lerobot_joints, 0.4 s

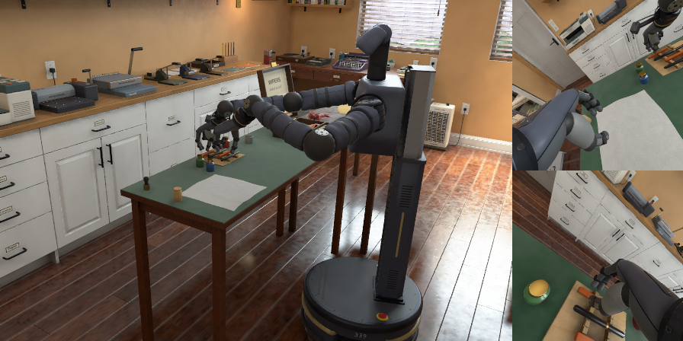R joints 77 0 -72 35 37 -67 58, 767 -75 834, 0 0 -100, 95 -32 0, 15, tips 15 33 124, 23 62 126, 6 64 125, -10 40 65, -22 39 59. L joints 77 67 -68 110 69 -63 37, 569 280 963, 7 -10 -99, -98 17 -9, 39, tips 14 -20 124, 24 -74 125, 6 -74 125, -10 -40 66, -21 -39 60. Torso joints 613. Base. Camera 140 1823 1510, 18 -91 -37, -98 -21 3
{"right_j1.pos": 76.5, "right_j2.pos": 0.3, "right_j3.pos": -72.1, "right_j4.pos": 35.0, "right_j5.pos": 37.0, "right_j6.pos": -67.2, "right_j7.pos": 58.1, "right_grip.pos": 16, "right_thumb_x.pos": 15.1, "right_thumb_y.pos": 32.5, "right_thumb_z.pos": 124.0, "right_index_x.pos": 23.4, "right_index_y.pos": 62.3, "right_index_z.pos": 125.6, "right_middle_x.pos": 6.2, "right_middle_y.pos": 63.8, "right_middle_z.pos": 125.3, "right_ring_x.pos": -9.9, "right_ring_y.pos": 40.2, "right_ring_z.pos": 65.4, "right_little_x.pos": -21.6, "right_little_y.pos": 39.3, "right_little_z.pos": 58.9, "left_j1.pos": 77.0, "left_j2.pos": 66.7, "left_j3.pos": -68.1, "left_j4.pos": 109.8, "left_j5.pos": 69.0, "left_j6.pos": -63.2, "left_j7.pos": 36.6, "left_grip.pos": 41, "left_thumb_x.pos": 14.4, "left_thumb_y.pos": -20.0, "left_thumb_z.pos": 124.2, "left_index_x.pos": 24.2, "left_index_y.pos": -74.0, "left_index_z.pos": 125.1, "left_middle_x.pos": 6.3, "left_middle_y.pos": -74.1, "left_middle_z.pos": 125.2, "left_ring_x.pos": -9.7, "left_ring_y.pos": -40.4, "left_ring_z.pos": 65.9, "left_little_x.pos": -21.4, "left_little_y.pos": -39.1, "left_little_z.pos": 59.8, "t1.pos": 613.1, "forward.pos": 0.0, "left.pos": 0.0, "turn_left.pos": 0.0}

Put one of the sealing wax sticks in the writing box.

{"right_j1.pos": 76.4, "right_j2.pos": -0.1, "right_j3.pos": -72.2, "right_j4.pos": 34.0, "right_j5.pos": 36.7, "right_j6.pos": -66.3, "right_j7.pos": 58.1, "right_grip.pos": 19, "right_thumb_x.pos": 14.6, "right_thumb_y.pos": 30.0, "right_thumb_z.pos": 124.7, "right_index_x.pos": 23.3, "right_index_y.pos": 63.1, "right_index_z.pos": 125.6, "right_middle_x.pos": 6.1, "right_middle_y.pos": 64.0, "right_middle_z.pos": 124.9, "right_ring_x.pos": -9.9, "right_ring_y.pos": 40.2, "right_ring_z.pos": 66.1, "right_little_x.pos": -21.5, "right_little_y.pos": 39.3, "right_little_z.pos": 58.9, "left_j1.pos": 77.0, "left_j2.pos": 66.7, "left_j3.pos": -68.1, "left_j4.pos": 109.8, "left_j5.pos": 69.1, "left_j6.pos": -63.2, "left_j7.pos": 36.6, "left_grip.pos": 41, "left_thumb_x.pos": 14.6, "left_thumb_y.pos": -20.6, "left_thumb_z.pos": 124.3, "left_index_x.pos": 24.1, "left_index_y.pos": -74.1, "left_index_z.pos": 125.1, "left_middle_x.pos": 6.3, "left_middle_y.pos": -74.2, "left_middle_z.pos": 125.1, "left_ring_x.pos": -9.8, "left_ring_y.pos": -40.3, "left_ring_z.pos": 66.0, "left_little_x.pos": -21.2, "left_little_y.pos": -39.3, "left_little_z.pos": 60.0, "t1.pos": 613.1, "forward.pos": 0.0, "left.pos": 0.0, "turn_left.pos": 0.0}
